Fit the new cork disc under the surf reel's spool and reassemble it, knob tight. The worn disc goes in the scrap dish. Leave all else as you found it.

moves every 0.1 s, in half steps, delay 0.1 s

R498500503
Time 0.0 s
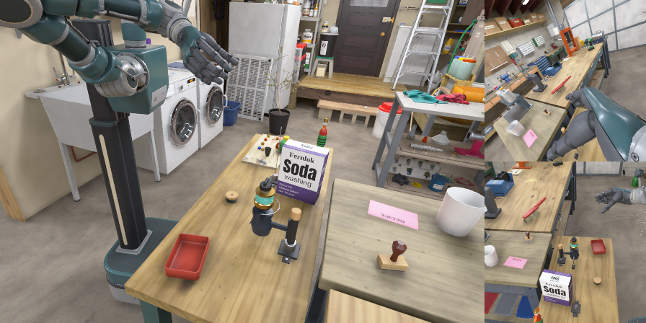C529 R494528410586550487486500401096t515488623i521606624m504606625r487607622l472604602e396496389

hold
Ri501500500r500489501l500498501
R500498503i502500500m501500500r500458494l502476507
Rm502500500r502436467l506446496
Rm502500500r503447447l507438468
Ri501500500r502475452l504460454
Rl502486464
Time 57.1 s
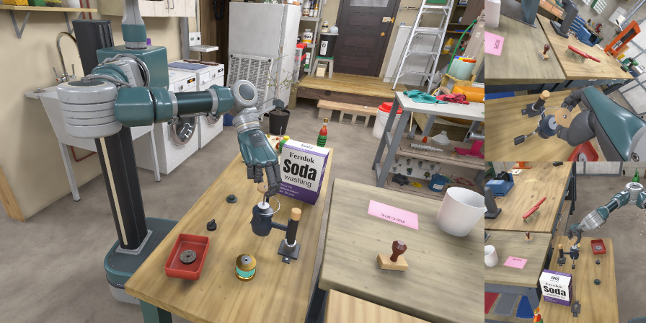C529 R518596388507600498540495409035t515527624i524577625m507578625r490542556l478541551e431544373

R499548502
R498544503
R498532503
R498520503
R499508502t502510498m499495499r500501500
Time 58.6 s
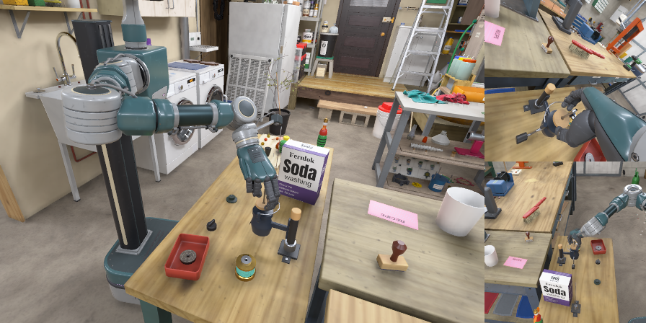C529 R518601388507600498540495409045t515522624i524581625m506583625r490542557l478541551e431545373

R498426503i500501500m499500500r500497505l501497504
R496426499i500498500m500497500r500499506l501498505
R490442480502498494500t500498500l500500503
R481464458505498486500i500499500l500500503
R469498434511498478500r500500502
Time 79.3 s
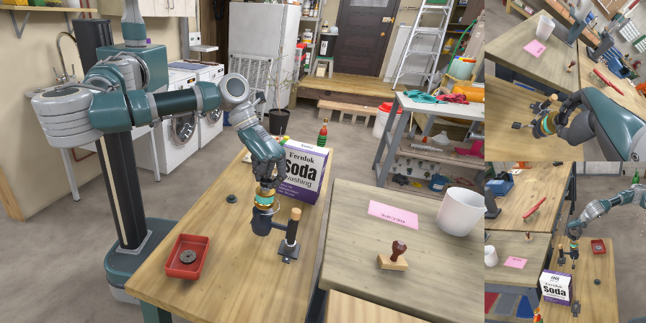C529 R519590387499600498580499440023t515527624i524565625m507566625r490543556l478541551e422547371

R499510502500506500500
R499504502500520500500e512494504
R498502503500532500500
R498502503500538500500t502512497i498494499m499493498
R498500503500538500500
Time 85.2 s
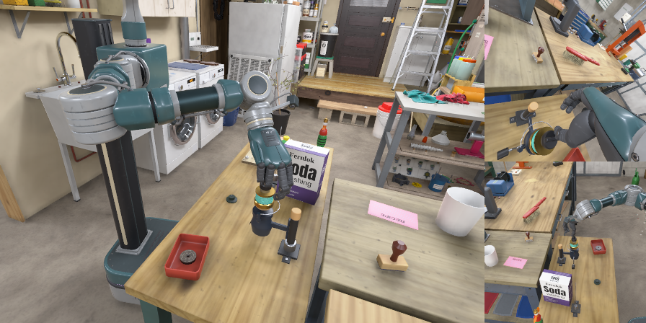C529 R521588377500600500543500410034t517525624i524574626m507575625r490540566l479539559e431546373

R490500517500492500500t497495500
R494500518500492500500t498494501
R498500519500494500500t499493501
R504498521500494500500t500493501
R508500519500492500500
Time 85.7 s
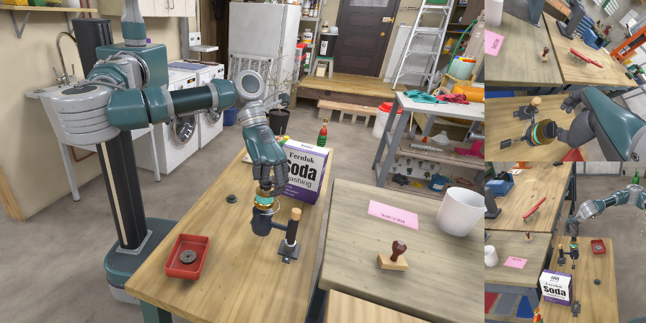C529 R520588381500600500549500413037t513522624i524574626m507575625r490540566l479539559e430546372

R512500517498492499500t502494501
R515500514498492499500
R518500509500492500500t505495501
R517498500500494500500t506498500
R514498495500494500500t506501500
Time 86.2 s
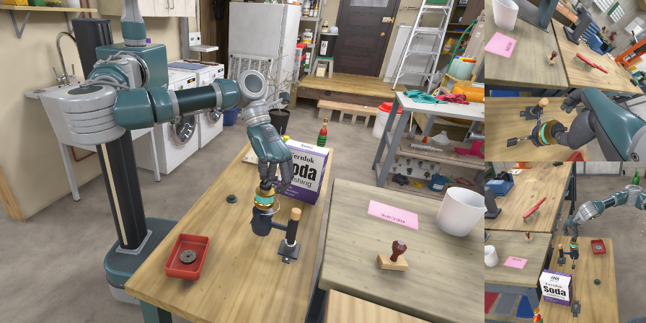C529 R524588383499600500555500417044t512515625i524574626m507575625r490540566l479539559e433546373

R510498493500492497500
R508498489500492497500t503505500
R504500485500494500500t501507499
R498500486500494500500t500508499
R494500488498492499500t498508499
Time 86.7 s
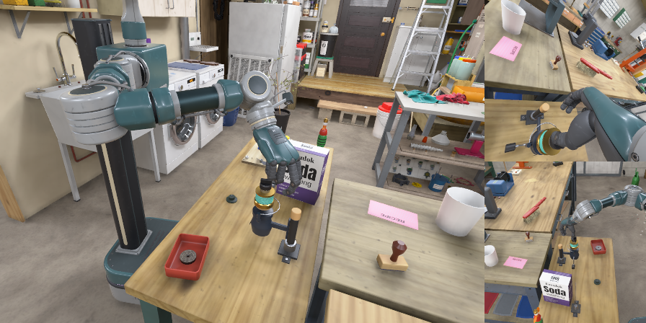C529 R526588381500600500561501421044t519515625i524574626m507575625r490540566l479539559e432546373

R490500490498492499500
R485500494500492500500t496505500
R484500498500492500500
R486498502498494499500t495500500
R491500506t496498500
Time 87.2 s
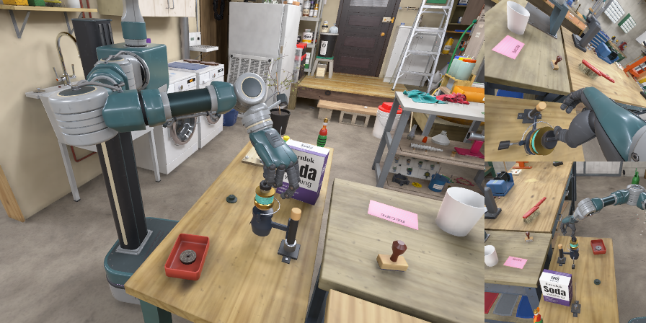C529 R524588378500600500566500425035t517524624i524574626m507575625r490540566l479539559e427546372

Rt496496500
Rt497495500
Rt498494501
Rt499494501
Rt499494501
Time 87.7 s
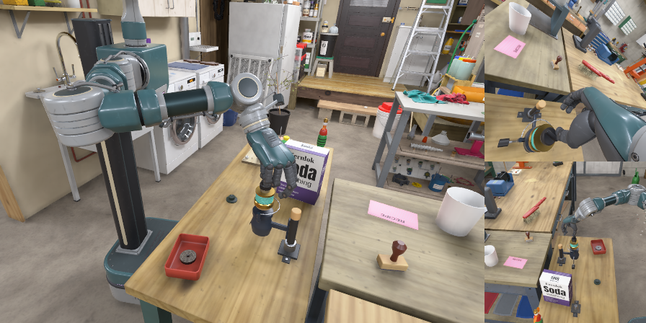C529 R523588378500600500567500425036t514523624i524574626m507575625r490540566l479539559e426546372

Rt500494501
Rt500494501
Rt501494501
R498500503t501494500
Rt502495500
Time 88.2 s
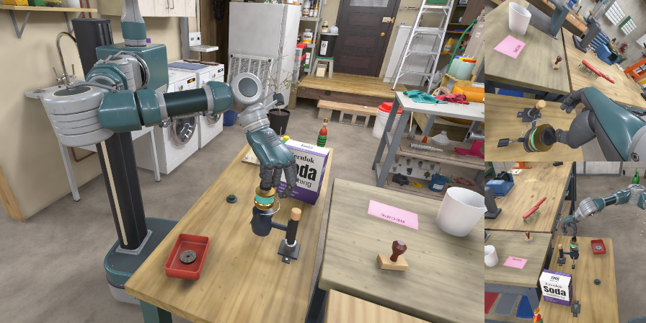C529 R523588378500600500567500425039t513520625i524574626m507575625r490540566l479539559e426546372

Rt502495500
hold
Rt503496501
hold
Rt503497501
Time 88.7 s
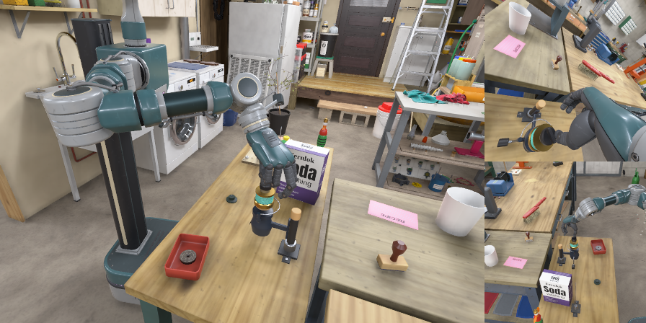C529 R523588378500600500567500425041t513518624i524574626m507575625r490540566l479539559e426546372

R499500504500500500500
Rt504498500
R498500506500498500500
R493500510500496500500
R489500514498494499500t504498500
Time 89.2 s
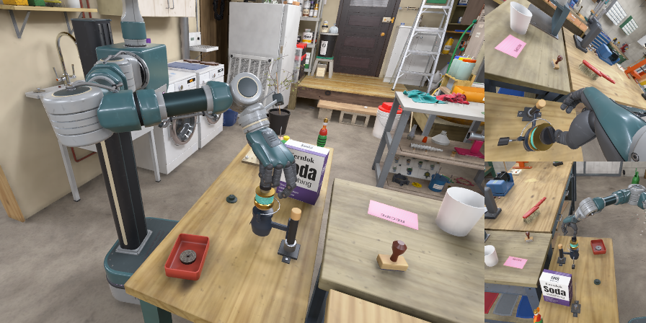C529 R522588379500600500568501427040t515519624i524574626m507575625r490540566l479539559e426546371

R491500518498492499500
R496500519500492500500
R499500522500492500500
R503498522500494500500
R507498520500494500500t503495501
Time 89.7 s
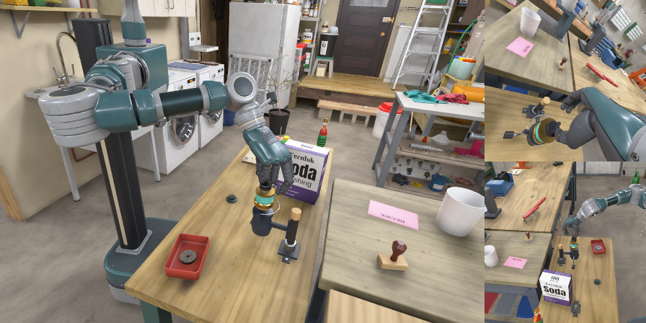C529 R521588383500600500573500431040t515519624i524574626m507575625r490540566l479539559e425546371

R512500517500492500500
R514500511500492500500
R515498506500494497500t502501500
R515498504500494497500t501503500
R514498498500494500500t501504500
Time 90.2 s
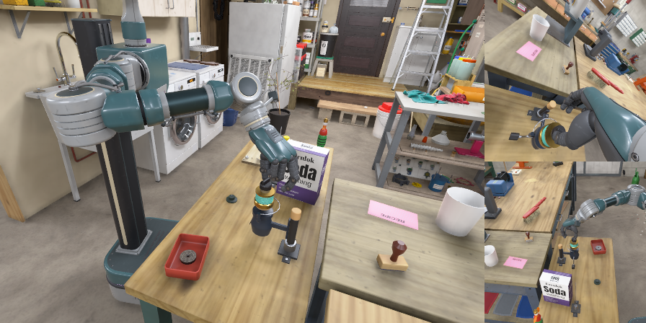C529 R525588385500600500577500436045t517514625i524574626m507575625r490540566l479539559e428546372

R512498494500492500500t500505500
R508498489498492499500t499506499
R502500487500494500500t498506499
R500500487500494500500t498506499
R497500490498492499500t497505499
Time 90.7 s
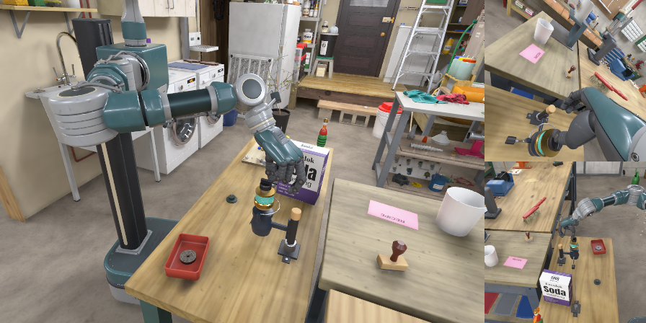C529 R528588382500600500581500442040t518519624i524574626m507575625r490540566l479539559e428547372

R492500491498492499500
R488500493500494500500t496502500
R485498496500494500500
R484498501500492500500t496498501
R484498505500492500500
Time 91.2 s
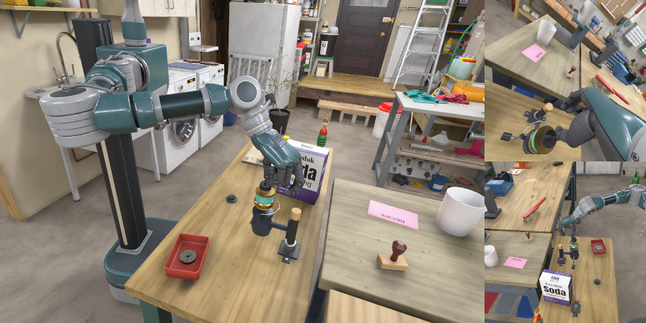C529 R525589380500600500585500447035t515525624i524574626m507575625r490540566l479539559e424547371

R486500509500492500500t498495501
R488500513500492500500t499494500
R490500517500492500500t500494500
R494500518500494500500t501493500
R498500519500494500500
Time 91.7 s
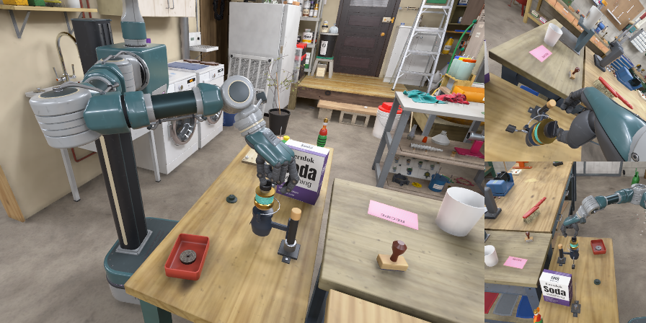C529 R523589383500600500588500453038t512521624i524574626m507575625r490540566l479539559e421547371

R500500517498494499500t502494501
Rt503494501
Rt505495501
hold
Rt504499500
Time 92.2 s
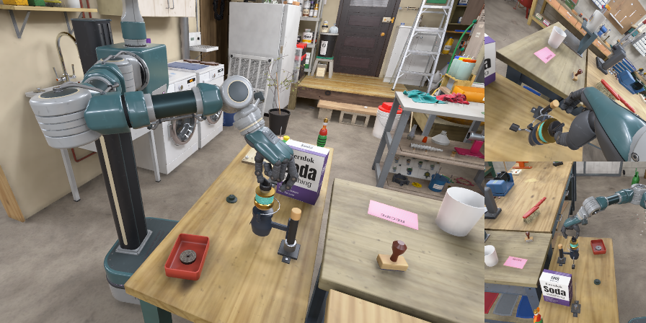C529 R523589384500600499590500456043t514516625i524574626m507575625r490540566l479539559e421547371

Rt504500500
Rt503501500
Rt503502500
Rt502503500
hold
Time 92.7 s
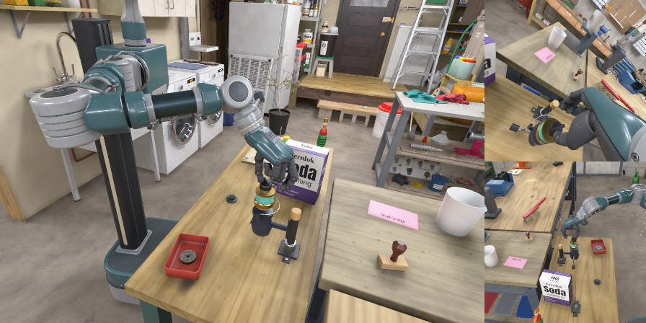C529 R523589384500600500590500456043t515516625i524574626m507575625r490540566l479539559e421547371

Rt502504500
Rt502504500
Rt502504500
Rt502505500
hold
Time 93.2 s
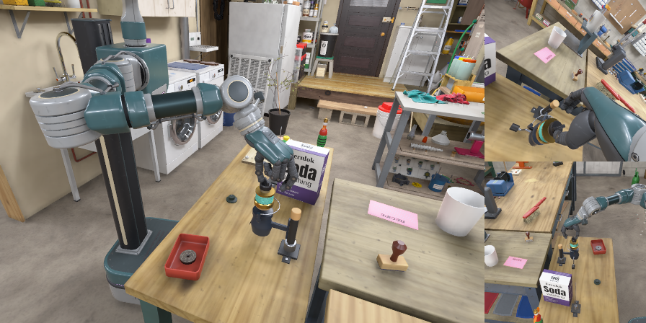C529 R523589385500600500590500456042t516517625i524574626m507575625r490540566l479539559e421547371

hold
Rt501505499
Rt501506499
R500498503
R504498508500496500500
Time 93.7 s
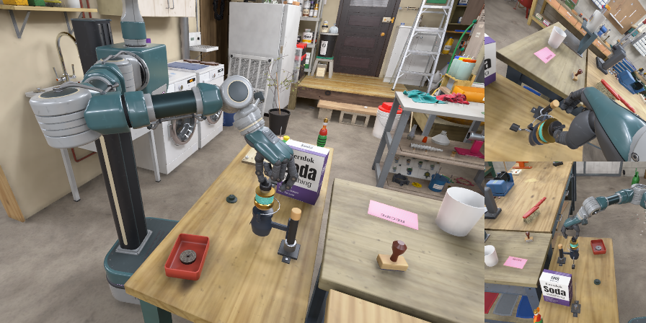C529 R523589385500600500590500456041t516518625i524574626m507575625r490540566l479539559e421547371

R508498513500494500500t501506499
R512498514500494500500
R516498512501494498500
R517498508501492498500t502508499
R516500502498492499500
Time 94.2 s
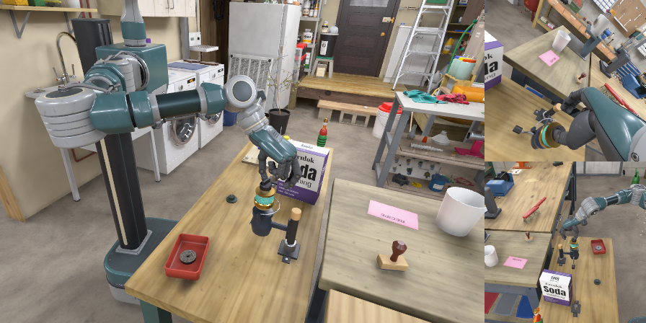C529 R526589387500600500592500461039t516520624i524574626m507575625r490540566l479539559e424547371

R512500497498494499500
R509498494500494500500
R506498492500492500500t500502500
R504498491498492499500t499501500
R500500490498494499500t499500500
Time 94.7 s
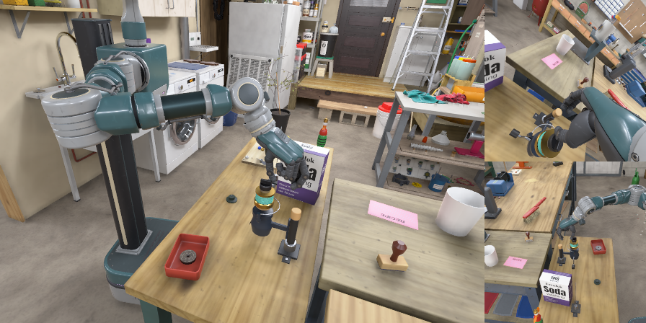C529 R529589385500600500595500468036t517523624i524574626m507575625r490540566l479539559e425547371

R496500489500494500500t498499500
R492498491500492500500t498498501
R488498493500492500500t497497501
R485500496500492500500t497496501
R484500501500492500500t497495500
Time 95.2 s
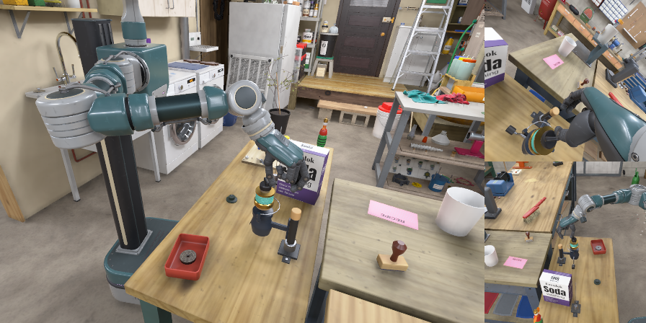C529 R527589382500600500597500474035t516524624i524574626m507575625r490540566l479539559e422547371

R484500505500494500500t498494500
R484500508500494500500t499493500
R486500512500492500500
R488500516500492500500t500494501
R491500518500494500500t501494501
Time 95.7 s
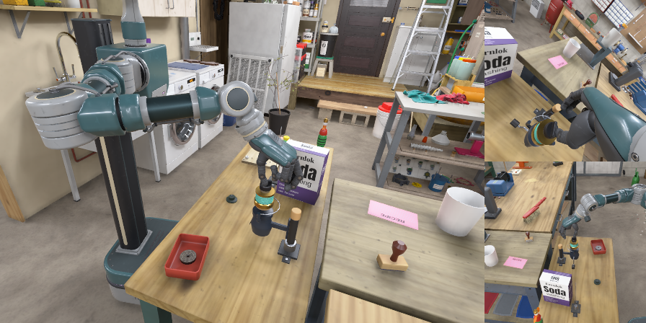C529 R524589384500600500598500481038t513521624i524574626m507575625r490540566l479539559e419547370

R496500519500494500500
R500500520500492500500t503495501
R503500520498492499500t504497500
R507498518498494499500
R511498516501494498500t504501500
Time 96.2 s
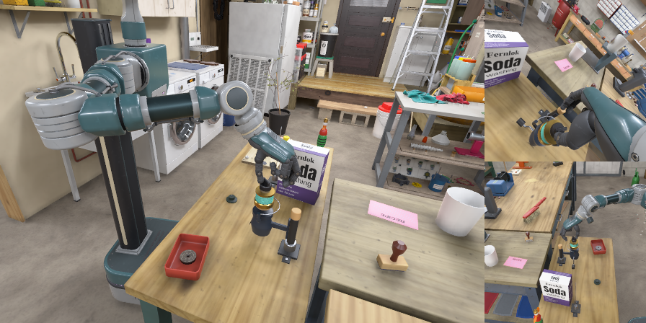C529 R524589388500600499599500487045t513514625i524574626m507575625r490540566l479539559e420547370

R514498511501492498500t504503500
R514498505500492500500t504504500
R514498501500494500500t502507499
R514500501498494499500t500509499
R510500513498496499500t498510499
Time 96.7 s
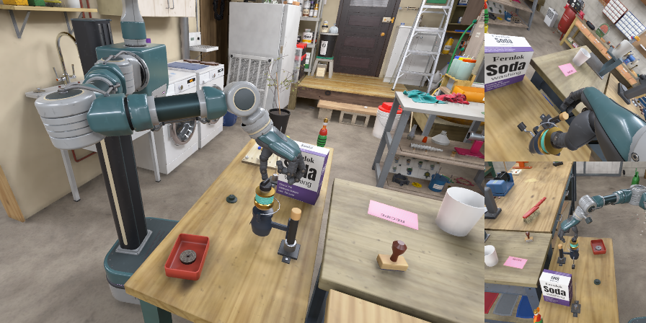C529 R528589390500600500600500494046t520513625i524574626m507575625r490540566l479539559e424548371

R502500521t496510499
R477498518
R454498505t498500500
R450498480t499497501
R464504465
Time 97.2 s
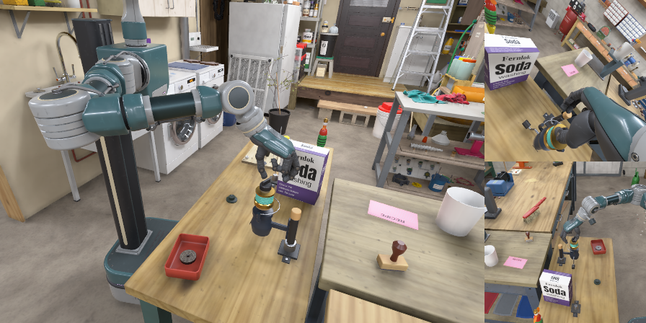C529 R521589390500600500600500494038t515521624i524574626m507575625r490540566l479539560e417548370

R478516476
R489520494
R496512502
hold
R498500503
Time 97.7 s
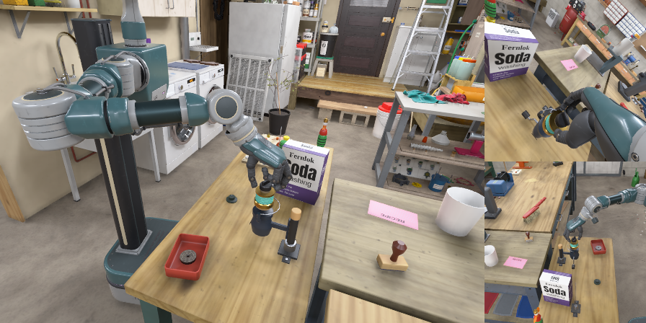C529 R519593387500600500600500495040t515519625i524574626m507575625r490540566l479539560e414548370

hold
Rt500505500i500496500m500496500
Rt500506500i500495500m500495500
Rt500506500i500495500m500495500
Rt500505500i500495500m500495500
Rt500505500i500495500m500495500
Rt500505500i500495500m500495500
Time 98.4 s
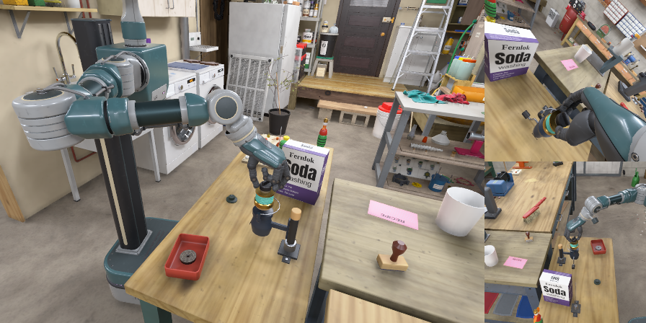C529 R519593387500600500600500495027t515526625i524568626m507568625r490540566l479539560e414548370

Rt500500499i500494500m500499500
Rt501512497i499495499m499494498r500500499
Rt503529489i498487495m499487494r500500497l500500498
Rt504541482i497482492m499481491
R499498502500504500500t503533486i498485494m499485493r500500497l501500497
R499496502500518500500t503533486i498484494m499484493r500500497
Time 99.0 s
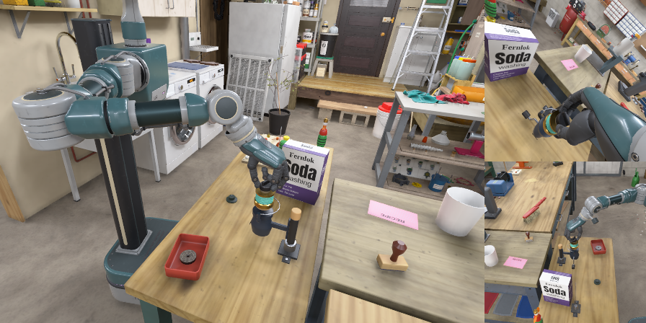C529 R519593387500600500600500494021t516529624i524564625m506566625r490540563l479539558e414548370

R499496502500536500500t503534486r500500497l501501498
R499496502500556500500t504537483i497482493m500482492r500500497l500500498
R499496502500572500500t505538482i497481493r500500497l500500498
R499496502500578500500t505539482m500481491l500500498
R499496502500578500500t506539481m499480491r500501497l500501498
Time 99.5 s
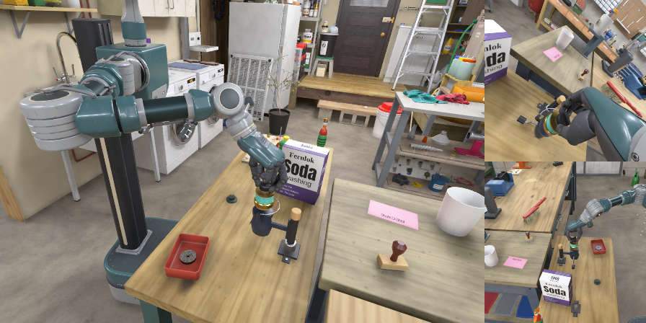C529 R519593387500600500586500450020t514529624i525564625m506566625r491540559l479540554e420549371

R499496502502580501500t506540481i496481493l500501498
R497496500502580501500t508542478i495480492m499478490l500501498
R497496500500580503500t508543478r499501499
R496496499500580503500l500501499
R494496501502580501500t509543478r499502499
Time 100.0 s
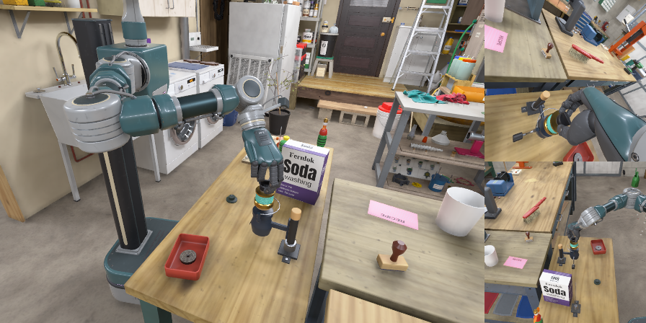C529 R519592387500600500530500405020t512529624i523563625m504566625r490541557l478541552e438550375

R493498502502580501500
R493498502500580503500
R490498503500576503500
R490496503500562503500t514543478i497479492m501477489e538422526
R489496504503546502500e529448522
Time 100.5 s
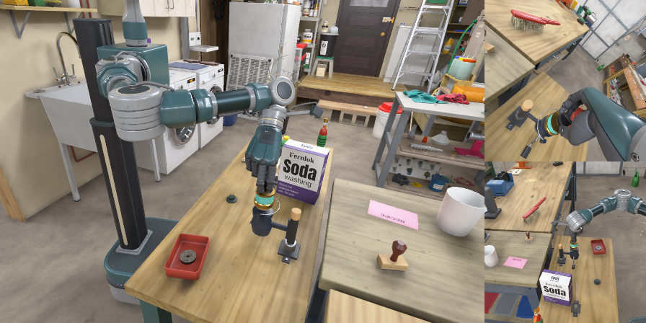C529 R520592386501600499461499408020t508530624i523563625m505566625r490543556l478542551e452540382

R491496506503526502500e518480513
Rt518543477e508494506
hold
Rt520544476m496476488
Rt516532487i496486494m496482492
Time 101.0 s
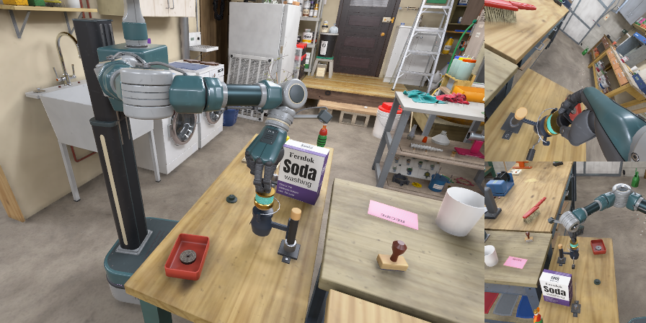C529 R520592386500600499448499415019t506530623i525561625m510567625r490543556l478542551e454537384

Rt505510498i499496499m498495499
R494498505503500500500t499500500i499500500m498500500e497492500
Rt499499500i500501500m500501500
R492496507t500498500i499502500m500501500
R496494505t500498499i499502499m500502499
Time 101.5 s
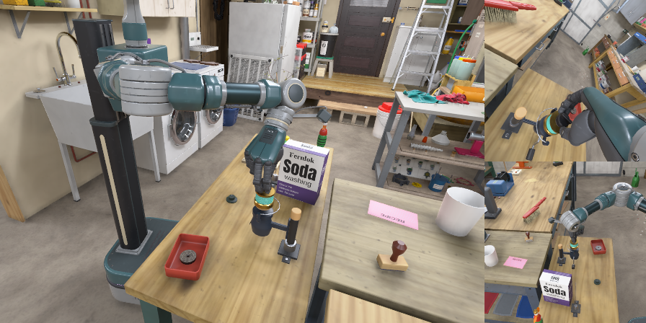C529 R519592386500600499448500415024t506527624i526564626m510569626r490543556l478542551e454536384

R498488503t502493499i499505499m500505499r500499502l500499501e500484503
R498474503t505490500i499511499m498510499r500499504l501498503e501472506
R499458504500498500500t507486501i499517500m498514500l500499503e500464507
R495444506498496499500t506485501i499518500m497517500r500499506l501499505e492456507
R488438509498492493500t504486501i499514501m498514501e479448502
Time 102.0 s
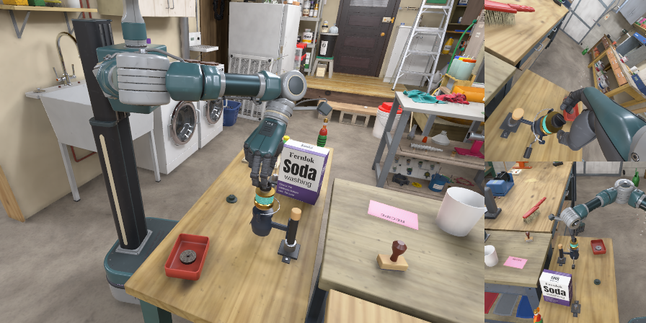C529 R519585386500600500448500414049t512515624i524579625m508581625r490541560l478540554e453527385

R476448515492484487500m499507500r500499505l500500503e457454490
R464462521490476483500m499501500r500499503l500500502
R460472523490472480500t501499500r500500502l500500502
R463474522491472478500m500499500r500500501
R463476522492472477500
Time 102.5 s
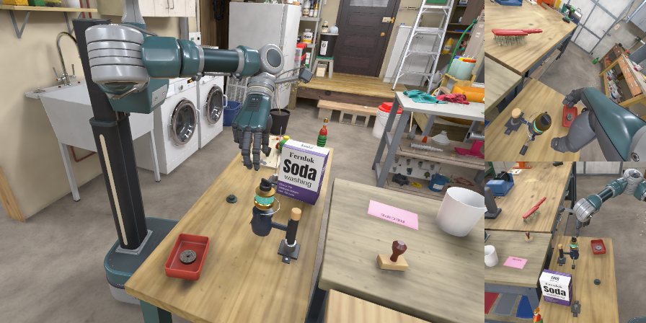C529 R512574390515599494466500406070t515504625i524589626m506590625r490540566l478540559e438522379

R463476522494472478500l501499501
R462476521495472476500
R464478521497474478500
R470482517497478480500
R476486515498484486500
